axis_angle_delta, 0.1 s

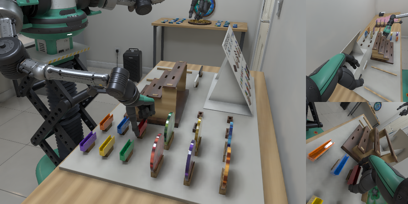R 567 -204 50, 20 3 -98, -18 98 0, 43, tips 15 7 125, 15 86 125, 6 44 67, -10 40 60, -21 40 54. L 501 429 315, -22 -31 -92, -82 57 0, 40, tips 15 -19 125, 23 -74 125, 6 -74 125, -10 -40 66, -22 -39 59. Base. Camera 929 -804 501, -42 78 -46, 88 47 1

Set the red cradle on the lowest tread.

right position: -0.1 0.0 1.5; rotation: -0.19 -0.87 0.45 0.1; gripper: 2.8; thumb: 0.1 2.0 -0.1; index: 0.2 -2.1 -0.2; middle: 0.0 0.0 -0.3; ring: 0.0 0.1 -0.3; little: 0.0 0.1 -0.2
left position: 0.0 0.0 0.0; gripper: 4.0; thumb: 0.0 0.0 0.0; ring: 0.0 0.0 0.0; little: 0.0 0.0 0.0
base: 0.0 0.0 0.0
